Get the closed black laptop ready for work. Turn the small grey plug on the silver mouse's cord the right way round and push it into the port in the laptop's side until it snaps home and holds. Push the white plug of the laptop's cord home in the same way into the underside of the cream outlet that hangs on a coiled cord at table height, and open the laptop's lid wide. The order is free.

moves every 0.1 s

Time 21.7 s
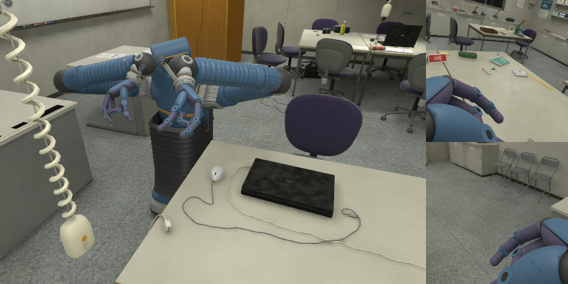C530 R417609476509579439401500484036t516505644i515577642m506535580r491531571e332603566 L474584410457554428414500552036t515495643i515422642m506466579r491469571e570590534

hold
hold
hold
hold
L498499502
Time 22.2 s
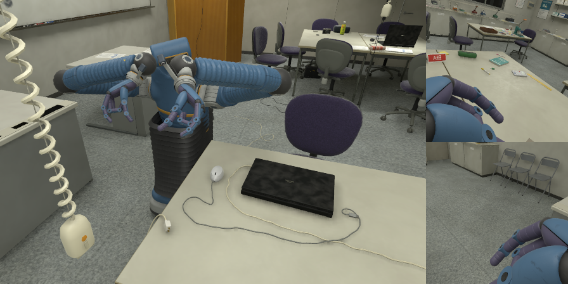C530 R417608476509579439401500484036t516505644i515577642m506535580r491531571e332603566 L474584410456554428415500552036t515495643i515422642m506466579r491469571e570590534

hold
hold
hold
L498504502503498500500t500496500i500503500
L497513503507495499500t500495500i500505500
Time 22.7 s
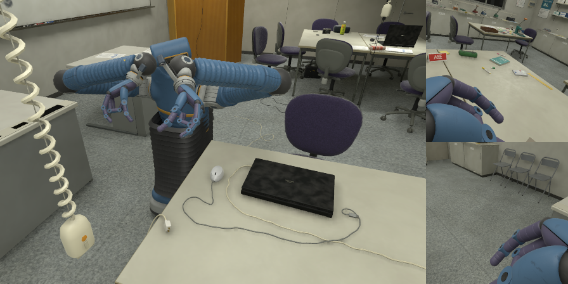C530 R417609476509579439401500484036t516505644i515577642m506535580r491531571e332603566 L474585410456554428414500552036t515495643i515422642m506466579r491469571e570590533

L495523504511493499500t499495500
L494529505514491498500t499497501r500500499
R499498501 L493531505515490498500t499496501i500504500m501500498r500499497
L493532505515490498500t499499500i500501500m501501501r500499500e475499487
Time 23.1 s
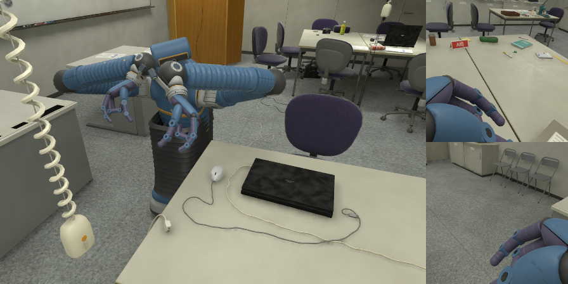C530 R417609476509579439401500484036t516505644i515577642m506535580r491531571e332603566 L473599412467569436408493539028t516489645i515428642m506465579r491468569e562589530

L493533505515490499500t499496500i500503500m500501499r500500499
L494532505515490499500t499501499i500499500m500501502r500501502
L494533504516490498500
L494533503516490498500
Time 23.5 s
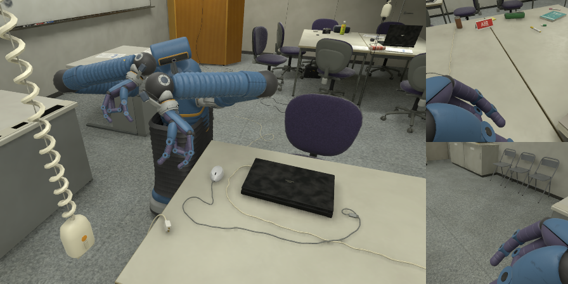C530 R417608476509579439401500484036t516505644i515577642m506535580r491531571e332603566 L471613414476581447404488525027t516489644i515429642m506465579r491469570e553590525

L494532504515490498500t499500500
L494533504515490498500e471509486
L494533504515490498500e468504488
L494533504515490498500e466503489
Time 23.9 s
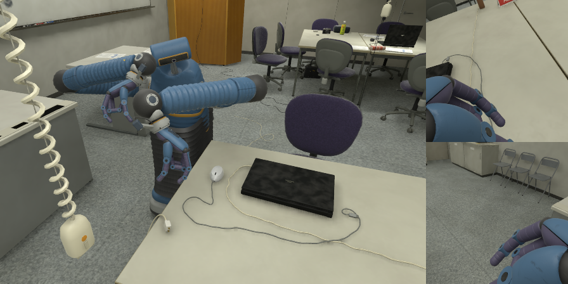C530 R417609476509579439401500484036t516505644i515577642m506535580r491531571e332603566 L469629416485592464401487507029t516490644i515428642m506465580r491469571e541592520

L494533503515490499500e465502490
L495534503515490499500e465508488
L494534503514491498500
L493539503513492498500
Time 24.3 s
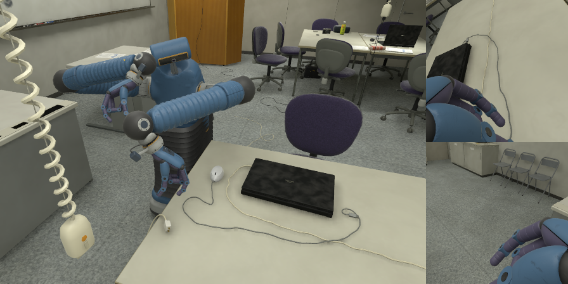C530 R417608476509579439401500484036t516505644i515577642m506535580r491531571e332603566 L467644418491598484401489489029t516490644i515428642m506465580r491469571e529594516

L492540503513492499500e467525484
L492539504512492499500e465520487
L491539504512492499500e464522489
L491538504511492499500e462524488
